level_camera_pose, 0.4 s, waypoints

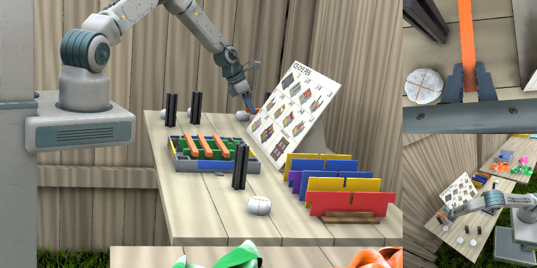R 226 481 2048, 52 85 8, 14 0 -99, 15. Base. Camera 544, 2 28 96, 100 -8 0
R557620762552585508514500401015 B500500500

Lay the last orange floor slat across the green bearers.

R557583762552585508514500401000
